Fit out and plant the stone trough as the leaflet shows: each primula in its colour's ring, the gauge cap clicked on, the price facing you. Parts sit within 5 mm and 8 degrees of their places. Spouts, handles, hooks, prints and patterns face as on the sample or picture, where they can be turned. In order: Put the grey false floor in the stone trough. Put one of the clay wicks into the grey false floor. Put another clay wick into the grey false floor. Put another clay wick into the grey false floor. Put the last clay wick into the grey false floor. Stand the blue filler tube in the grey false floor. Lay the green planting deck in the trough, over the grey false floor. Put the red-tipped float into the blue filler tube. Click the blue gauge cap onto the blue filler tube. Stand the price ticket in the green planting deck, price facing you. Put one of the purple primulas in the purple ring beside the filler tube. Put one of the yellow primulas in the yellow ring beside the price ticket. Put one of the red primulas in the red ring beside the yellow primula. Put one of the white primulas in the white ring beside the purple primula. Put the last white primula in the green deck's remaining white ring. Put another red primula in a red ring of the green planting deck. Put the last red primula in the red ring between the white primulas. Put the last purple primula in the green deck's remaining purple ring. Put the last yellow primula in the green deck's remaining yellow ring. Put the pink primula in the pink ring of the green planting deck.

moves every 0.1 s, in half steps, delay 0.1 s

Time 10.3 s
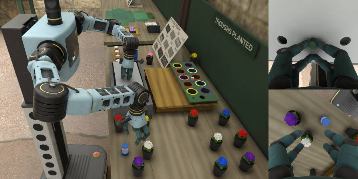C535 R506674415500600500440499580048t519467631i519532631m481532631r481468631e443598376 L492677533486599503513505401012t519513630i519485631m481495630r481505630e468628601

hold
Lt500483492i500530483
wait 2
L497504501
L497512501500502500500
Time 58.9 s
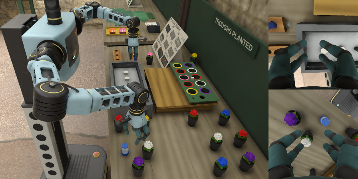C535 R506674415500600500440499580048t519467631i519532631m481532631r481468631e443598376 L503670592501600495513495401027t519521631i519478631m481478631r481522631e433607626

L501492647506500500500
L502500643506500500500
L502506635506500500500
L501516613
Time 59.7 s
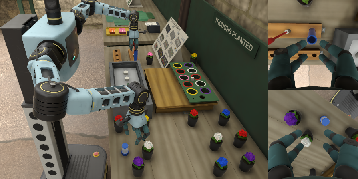C535 R506674416500600500440500580048t519467631i519532631m481532631r481468631e443598376 L504674626500600499513499401027t519521631i519478631m481478631r481522631e428604626

hold
L498500499
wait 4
L499498497
hold
L499498497
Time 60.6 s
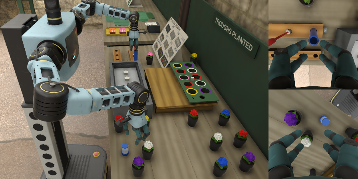C535 R506674416500600500440500580048t519467631i519532631m481532631r481468631e443598376 L504674626500600500513500401027t519521631i519478631m481478631r481522631e429604626

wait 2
L497514497t500504500i500496500m500496500r500504500
L497528497
L496538499m500497500
L498536499
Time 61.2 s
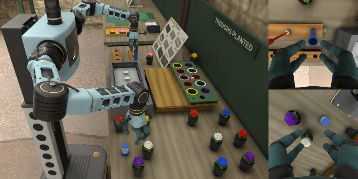C535 R506674415500600500440500580048t519467631i519532631m481532631r481468631e443598376 L504676626500600500513500401033t519525631i519475631m481475631r481525631e429605626

L498526499
L499514497501500498500
hold
hold
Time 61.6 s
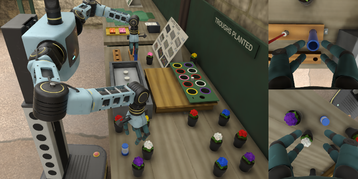C535 R506674416500600500440500580048t519467631i519532631m481532631r481468631e443598376 L504681626500600500513500401035t519525631i519474631m481475631r481526631e430606626

L498498499
hold
Lt500496500i500506500m500505500r500494500
hold
Lt500496500i500506500m500505500r500494500
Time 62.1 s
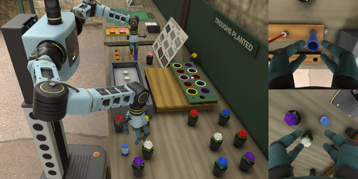C535 R506674416500600500440500580048t519467631i519532631m481532631r481468631e443598376 L504681626500600500513500401030t519523631i519477631m481477631r481523631e430606626

Lt500496500i500506500m500505500r500494500
Lt500496500i500506500m500505500r500494500
Lt500501500i500501499m500505500r500494499
Li500500499m500505500r500494500
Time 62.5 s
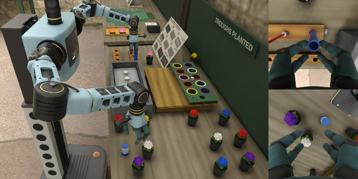C535 R506674416500600500440500580048t519467631i519532631m481532631r481468631e443598376 L504681626500600500513500401023t519520631i519481632m481482631r481517631e430606626

Lm500505500r500494500
Lm500505500r500495500
Lm500505500r500495500
Lm500505500r500495500
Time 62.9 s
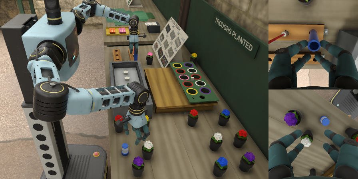C535 R506674416500600500440500580048t519467631i519532631m481532631r481468631e443598376 L504681626500600500513500401025t519522631i519481631m481488631r481510631e430606626

Lm500505500r500495500
Lm500505500
Lt500498500i500503499m500502499r500497499
Lt500495499i500508498m500507497r500492497
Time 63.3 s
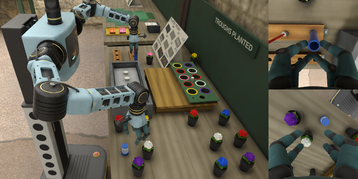C535 R506674416500600500440500580048t519467631i519532631m481532631r481468631e443598376 L504681626500600500513500401023t519521631i519482631m481493631r481506631e430606626

Lt500491498i500513496m500512494r500487494
L498496499t500491497i500514495m500513493r500487493
L498486499r500487493
L496472499m500513494
L497458495i500514495
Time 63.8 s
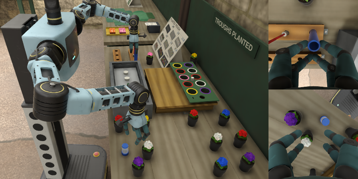C535 R506674416500600500440500580048t519467631i519532631m481532631r481468631e443598376 L504679626500600500513500401021t519520630i519482631m481493631r481504631e429605626

L497448491
L497434476
L496422459
L494410437
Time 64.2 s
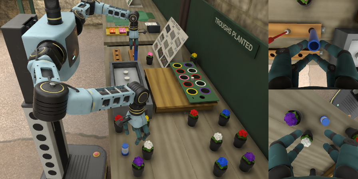C535 R506674416500600500440500580048t519467631i519532631m481532631r481468631e443598376 L504670623501600500513500401021t519520630i519483631m481493631r481504631e428603626

L494404419
L491406399
L492414384
L491430374
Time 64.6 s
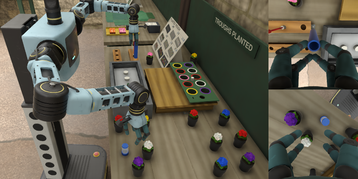C535 R506674415500600500440500580048t519467631i519532631m481532631r481468631e443598376 L503655608501600500513500401021t519520630i519483631m481493631r481504631e428602626

L491446365
L491464359
L491478355e580538479
L491492353e586544472
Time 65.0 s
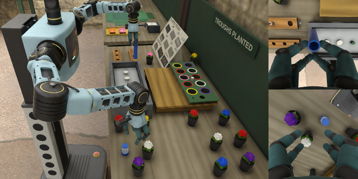C535 R506674415500600500440500580048t519467631i519532631m481532631r481468631e443598376 L502648586501600501513500401021t519520630i519483631m481493631r481504631e437607625

L489502352e596544461
L489510352e598546453
L491514355e598536447
L491516355e599524438
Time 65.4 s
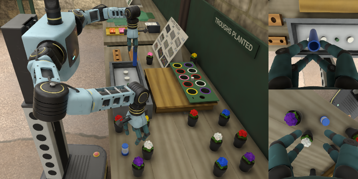C535 R506674415500600500440500580048t519467631i519532631m481532631r481468631e443598376 L501649562500600501513501401021t519520630i519483631m481493631r481504631e453614618

L491516355e599506430
L489516354e596492425
L489516354e596486413
L489516354e589482408
